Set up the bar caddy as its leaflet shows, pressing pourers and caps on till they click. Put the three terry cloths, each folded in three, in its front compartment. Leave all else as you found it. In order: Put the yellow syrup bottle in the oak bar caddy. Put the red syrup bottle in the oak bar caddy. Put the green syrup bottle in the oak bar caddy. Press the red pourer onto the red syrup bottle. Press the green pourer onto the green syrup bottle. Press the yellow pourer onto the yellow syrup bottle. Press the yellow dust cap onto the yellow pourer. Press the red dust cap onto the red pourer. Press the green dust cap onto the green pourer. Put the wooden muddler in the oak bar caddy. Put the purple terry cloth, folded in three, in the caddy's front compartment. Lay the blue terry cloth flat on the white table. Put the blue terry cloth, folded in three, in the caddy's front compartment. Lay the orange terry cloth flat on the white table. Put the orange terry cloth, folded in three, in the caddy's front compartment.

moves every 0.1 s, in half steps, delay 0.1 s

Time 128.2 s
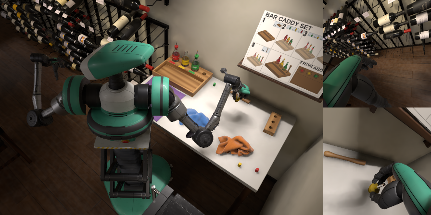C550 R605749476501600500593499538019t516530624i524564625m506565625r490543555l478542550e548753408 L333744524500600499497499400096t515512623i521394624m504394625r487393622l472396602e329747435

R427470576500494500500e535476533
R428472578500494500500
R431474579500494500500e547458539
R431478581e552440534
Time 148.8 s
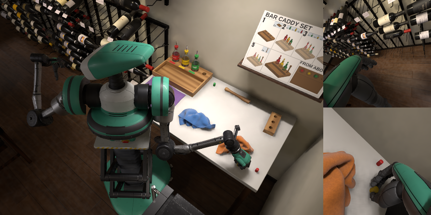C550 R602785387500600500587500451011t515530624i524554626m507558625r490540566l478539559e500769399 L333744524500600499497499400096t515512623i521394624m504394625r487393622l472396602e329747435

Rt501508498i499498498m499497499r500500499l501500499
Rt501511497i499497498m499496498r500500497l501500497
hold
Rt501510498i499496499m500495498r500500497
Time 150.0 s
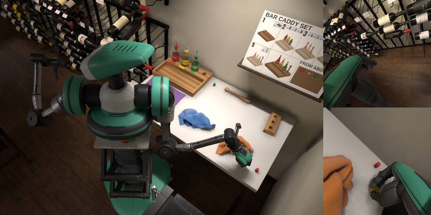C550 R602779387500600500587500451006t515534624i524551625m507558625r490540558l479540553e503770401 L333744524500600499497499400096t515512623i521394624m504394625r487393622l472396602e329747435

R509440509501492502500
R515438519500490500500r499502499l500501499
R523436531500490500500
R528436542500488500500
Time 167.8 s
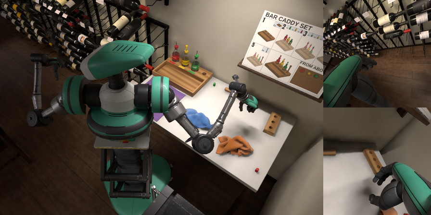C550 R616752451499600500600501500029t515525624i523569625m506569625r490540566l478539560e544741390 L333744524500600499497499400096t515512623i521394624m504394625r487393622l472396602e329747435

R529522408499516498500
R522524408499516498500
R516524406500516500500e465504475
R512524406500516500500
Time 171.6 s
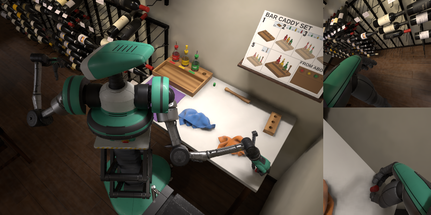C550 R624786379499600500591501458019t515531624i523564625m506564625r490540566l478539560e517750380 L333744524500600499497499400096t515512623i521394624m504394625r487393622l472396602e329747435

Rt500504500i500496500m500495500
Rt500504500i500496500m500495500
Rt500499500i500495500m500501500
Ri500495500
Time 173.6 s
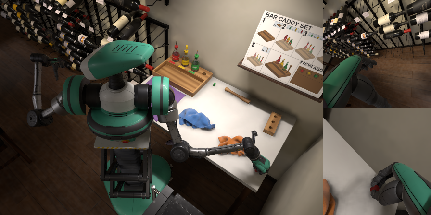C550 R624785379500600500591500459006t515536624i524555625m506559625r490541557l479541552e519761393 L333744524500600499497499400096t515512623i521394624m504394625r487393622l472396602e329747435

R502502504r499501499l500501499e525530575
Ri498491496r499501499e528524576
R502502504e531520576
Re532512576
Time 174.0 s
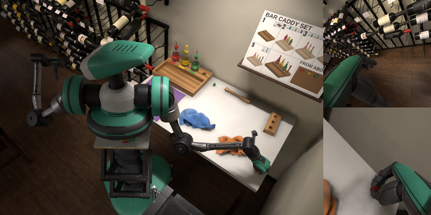C550 R624785379500600500591500458006t515536624i523555625m507559625r490542556l478542551e525768408 L333744524500600499497500400096t515512623i521394624m504394625r487393622l472396602e329747435

R502500504500498500500e535506576
Re537498575
R504502503e539492575
R504500503e540484572
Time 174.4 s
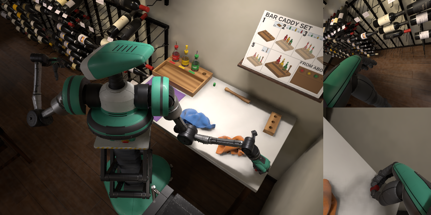C550 R623785379500600501591500458006t515536624i524555625m507559625r490542556l478542551e532769424 L333744524500600499497499400096t515512623i521394624m504394625r487393622l472396602e329747435

R504500503e540478569
R504500503497500499500e540472569
R504500503e541466566
R504498503e542460559
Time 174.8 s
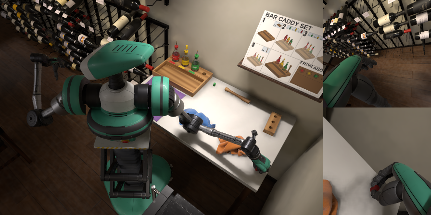C550 R623785379500600500591500458006t515536624i524555625m507559625r490542556l478542551e541765439 L333744524500600499497499400096t515512623i521394624m504394625r487393622l472396602e329747435

R504498503e542454555
R504498503499498498500e542448550
R503498501t502512496i498494498m499493497r500501499e542444546
R503496501e541440540
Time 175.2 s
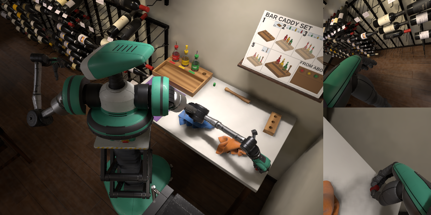C550 R624786379500600500591500458006t515536624i524555625m507559625r490542556l478542551e549755451 L333744524500600499497499400096t515512623i521394624m504394625r487393622l472396602e329747435

R503496501e538436534
R503496501e535432529
R503496501e533432524
R502490499e528438515
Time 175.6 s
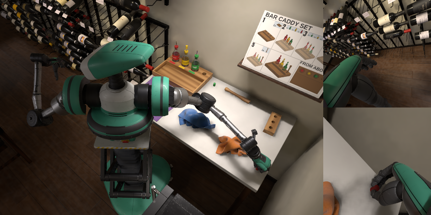C550 R624786379500600500591500459006t515536624i523556625m506559625r490543555l478542551e558742459 L333744524500600499497499400096t515512623i521394624m504394625r487393622l472396602e329747435

R502470499e516460510
R500452500
R500446500500498500500
R503444505500496500500
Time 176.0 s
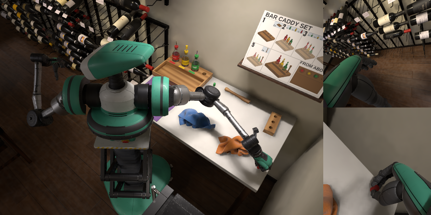C550 R624780379500600500591500458006t515536624i523556625m506559625r490543555l478542551e562733461 L333744524500600499497499400096t515512623i521394624m504394625r487393622l472396602e329747435

R504442516500496500500
R507442530500494500500
R511442544502492499500i499492497
R513442556502492499500t502514495i498491496m500492496
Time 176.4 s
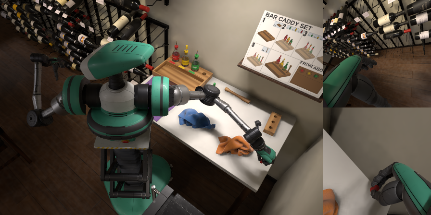C550 R624768383500600500592500461006t515536624i523556625m506559625r490543555l478542551e561732463 L333744524500600499497499400096t515512623i521394624m504394625r487393622l472396602e329747435

R512444566500492500500t502516494i498490496m500491496
R510448571500490500500t502518493
R506454571502490499500m500491496
R501458572503488501500t502518494
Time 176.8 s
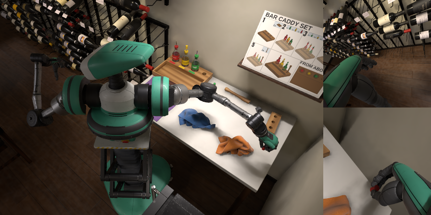C550 R627757396501600499594499467006t515536624i524555625m506559625r490543555l478542551e558732469 L333744524500600499497499400096t515512623i521394624m504394625r487393622l472396602e329747435

R496464574501486502500
R491468579500484500500
R488470585502484499500
R483472590502482499500
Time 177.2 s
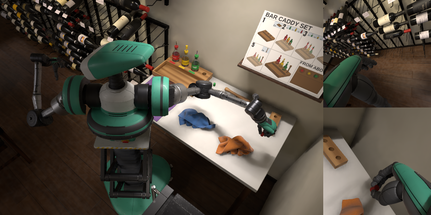C550 R626749412501600499597499476006t515536624i524555625m506559625r490543555l478542551e553733475 L333744524500600499497499400096t515512623i521394624m504394625r487393622l472396602e329747435

R479476594501482502500
R475476599501482502500
R468476600500482500500e450498546
R460478597500482500500
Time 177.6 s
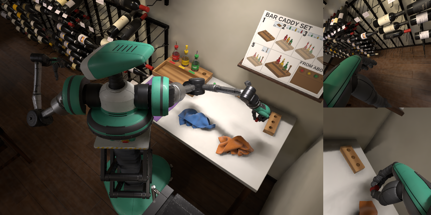C550 R622744432501600500599499488006t515536624i524555625m506559625r490543555l478542551e545735484 L333744524500600499497499400096t515512623i521394624m504394625r487393622l472396602e329747435

R453480592501482502500
R449482588501482502500
R445480585501482502500
R443480586500484500500
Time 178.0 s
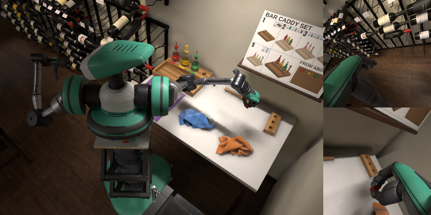C550 R612739452501600500600499501006t515536624i524555625m506559625r490543555l478542551e533736492 L333744524500600499497499400096t515512623i521394624m504394625r487393622l472396602e329747435

R441482587500484500500
R440482588501484502500
R438482589501484502500
R438484589501484502500
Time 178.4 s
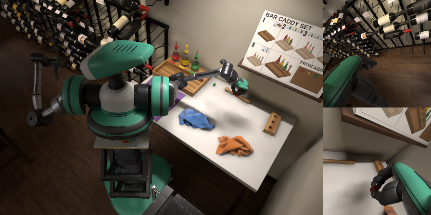C550 R600736470501600500599499513006t515536624i524555625m506559625r490543555l478542551e519738497 L333744524500600499497499400096t515512623i521394624m504394625r487393622l472396602e329747435

R438486589501484502500e440512506
R438486589501484502500e460532489
R438490589501484502500e480550474
R440492588501484502500e494552467
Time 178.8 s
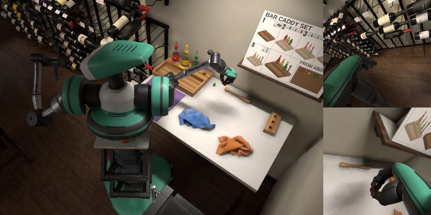C550 R585732492501600500597499526006t515536624i524555625m506559625r490543555l478542551e505745496 L333744524500600499497499400096t515512623i521394624m504394625r487393622l472396602e329747435

R440494588499484503500e494540471
R440496588499484503500e493526479
R440496588501486502500e496522484
R440496588501488502500e493514490
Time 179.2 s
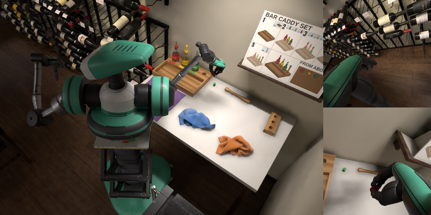C550 R574731508501600500593499536006t515536624i524555625m506559625r490543555l478542551e504750492 L333743524500600499497499400096t515512623i521394624m504394625r487393622l472396602e329747435

R440496588501488502500e487504498
R441496587501488502500e483498502
R440498585500488500500e485496506
R440496585502488499500e490494507
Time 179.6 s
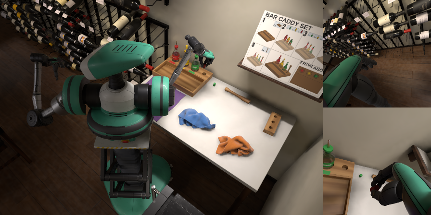C550 R561730527501600499590500544006t515536624i524555625m506559625r490543555l478542551e502752491 L333744524500600499497499400096t515512623i521394624m504394625r487393622l472396602e329747435

R442496584503488501500e497492508
R446496582501490502500e503488510
R447498580501490502500e503484510
R446498578503490501500e510484511
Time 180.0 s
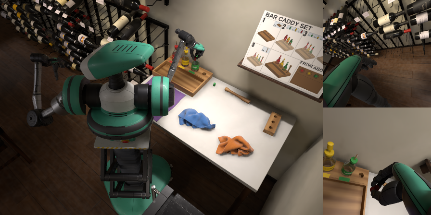C550 R549730545501600499586500551006t515536624i524555625m506559625r490543555l478542551e501750493 L333744524500600499497499400096t515512623i521394624m504394625r487393622l472396602e329747435

R447496575503490501500e506482512
R450498573500490500500e498478517
R452498572501490502500e502474517
R455498569503490501500e499474516
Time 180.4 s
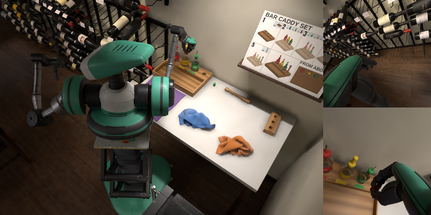C550 R537730561501600499582500557006t515536624i524555625m506559625r490543555l478542551e501746496 L333744524500600499497499400096t515512623i521394624m504394625r487393622l472396602e329747435

R457496565503490501500e491472518
R456498563503490501500e487470518
R460498561502492499500e502468517
R466498560502492499500e504464516
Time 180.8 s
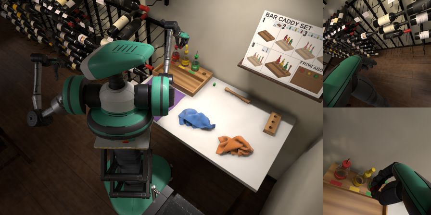C550 R528730575500600500578500563006t515536624i524555625m506559625r490543555l478542551e500739500 L333744524500600499497499400096t515512623i521394624m504394625r487393622l472396602e329747435

R475500560501492502500e499460519
R483500563501494502500
R490502564503494501500
R496500561503494501500
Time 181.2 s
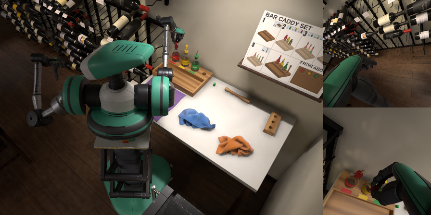C550 R521730588501600499574500567006t515536624i524555625m506559625r490543555l478542551e500731504 L333744524500600499497499400096t515512623i521394624m504394625r487393622l472396602e329747435

R499500559503494501500t503518494m499490495
R501500549
R501500529
hold
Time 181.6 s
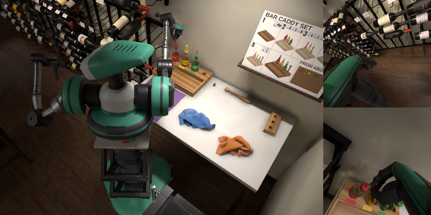C550 R520731601500600499572500570006t515536624i524555625m506559625r490543555l478542551e500719507 L333744524500600499497499400096t515512623i521394624m504394625r487393622l472396602e329747435

hold
R502498499502498499500
hold
hold
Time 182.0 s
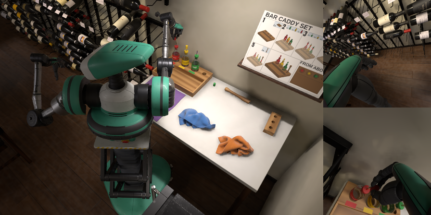C550 R520731602501600500572500570005t515536624i524555625m506559625r490543555l478542551e500718507 L333744524500600499497499400096t515512623i521394624m504394625r487393622l472396602e329747435

hold
hold
R502500499
R501500497
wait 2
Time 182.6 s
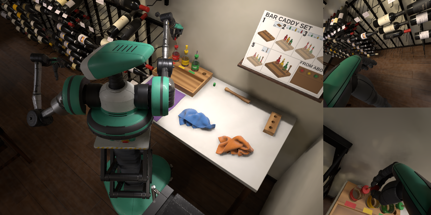C550 R521731602501600500571499570005t515536624i524555625m506559625r490543555l478542551e500718507 L333744524500600499497499400096t515512623i521394624m504394625r487393622l472396602e329747435

R507506505
R514512509
R519516510
R516514510
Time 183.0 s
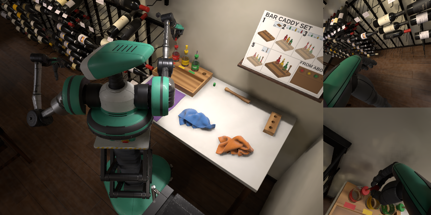C550 R522732603501600500571499570005t515536624i524555625m506559625r490543555l478542551e501718507 L333744524500600499497499400096t515512623i521394624m504394625r487393622l472396602e329747435

R510508506
hold
hold
Rt502517493i497490496
hold
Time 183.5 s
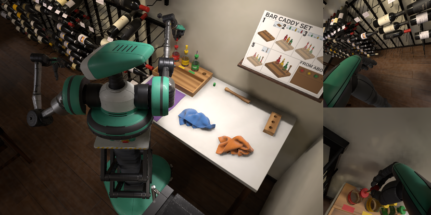C550 R524734604501600500571499570005t515536624i524555625m506559625r490543555l478542551e502717507 L333744524500600499497499400096t515512623i521394624m504394625r487393622l472396602e329747435

R500502500
R500504500
R500504500
R500504500
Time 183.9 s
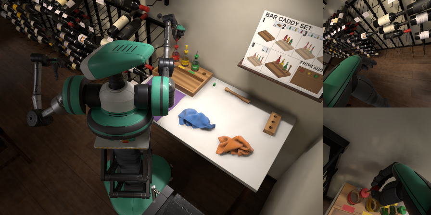C550 R524735604501600500571499570006t515536624i523555625m505558625r490543555l478542551e502717507 L333744524500600499497499400096t515512623i521394624m504394625r487393622l472396602e329747435

R500504500
R500504500
R499504498
R499506498
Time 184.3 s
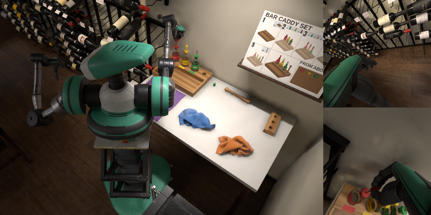C550 R524736604501600500571499570006t515536624i523555625m505558625r490543555l478542551e502717507 L333744524500600499497499400096t515512623i521394624m504394625r487393622l472396602e329747435

R500506500
R500506500
R500504500
R500504500
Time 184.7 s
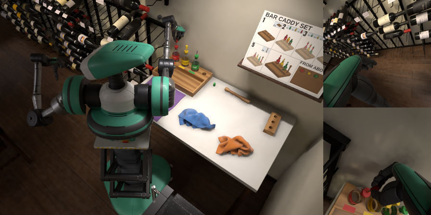C550 R524737604501600500571499570006t515536624i523555625m505558625r490543555l478542551e502718507 L333744524500600499497499400096t515512623i521394624m504394625r487393622l472396602e329747435

R500504500
R500506500
R500506500
R502504499
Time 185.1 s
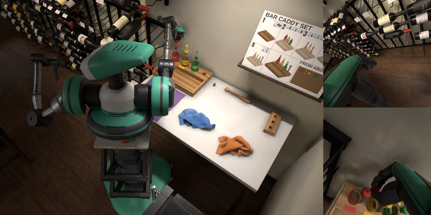C550 R524738604501600500571499570006t515536624i523555625m505558625r490543555l478542551e502719507 L333744524500600499497499400096t515512623i521394624m504394625r487393622l472396602e329747435

R502504499
R500504500t501517494
R499506498
R499506498
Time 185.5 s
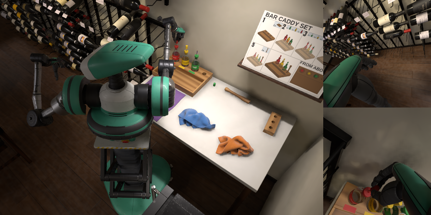C550 R524739604501600500571499570006t515536624i523555625m505558625r490543555l478542551e502720507 L333744524500600499497499400096t515512623i521394624m504394625r487393622l472396602e329747435

R500506500
R500504500
R502506499
R502510499
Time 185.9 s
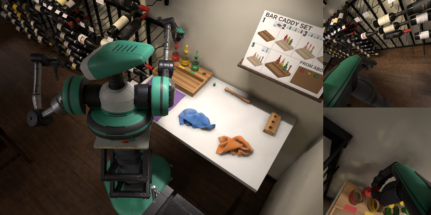C550 R524740604501600501571499570006t514536624i523555625m505558625r490543555l478542551e502721506 L333744524500600499497499400096t515512623i521394624m504394625r487393622l472396602e329747435

R500500500
hold
hold
hold
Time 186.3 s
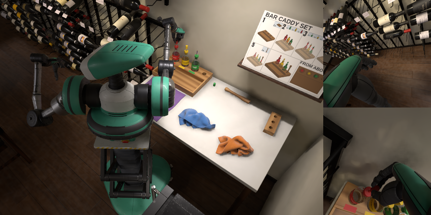C550 R524740604501600500571499570006t514536624i523555625m505558625r490543555l478542551e502721506 L333744524500600499497499400096t515512623i521394624m504394625r487393622l472396602e329747435

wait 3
R502502499
R502504499
hold
R500506500
R500508500
hold
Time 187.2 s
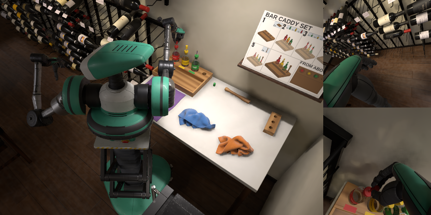C550 R524740604501600501571499570006t514536624i523555625m505558625r490543555l478542551e502721506 L333744524500600499497499400096t515512623i521394624m504394625r487393622l472396602e329747435

R503510501
R503512501
hold
R500514500
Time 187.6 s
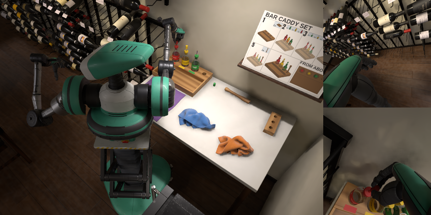C550 R524740604501600501571499570006t514536624i523555625m505558624r490543555l478542551e502721506 L333744524501600499497500400096t515512623i521394624m504394625r487393622l472396602e329747435

hold
R502514499
R502514499
hold
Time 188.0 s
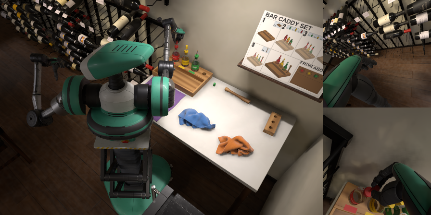C550 R524740604501600501571498570006t514536624i523555625m505558624r490543555l478542551e502721506 L333744524501600499497500400096t515512623i521394624m504394625r487393622l472396602e329747435

hold
R503510501
R503504501
R502502499
R502500499
R500496500
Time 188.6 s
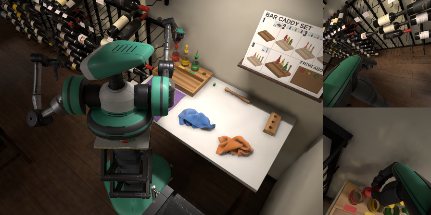C550 R524740604501600501571499570006t514536624i523555625m505558625r490543555l478542551e502721506 L333744524501600499497499400096t515512623i521394624m504394625r487393622l472396602e329747435

hold
R500496500
hold
hold
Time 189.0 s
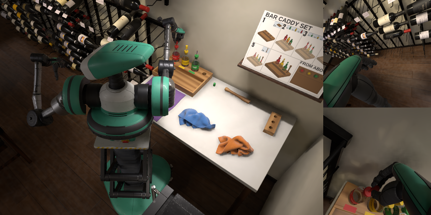C550 R524740604501600500571499570006t514536624i523555625m505558625r490543555l478542551e502721506 L333744524500600499497499400096t515512623i521394624m504394625r487393622l472396602e329747435

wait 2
R500500500t501509497i499495498m500495498
Rt501500500i500499500m500499500
Rt500499500i500501500m500501500
R502502499t500499500i500502500m500502500
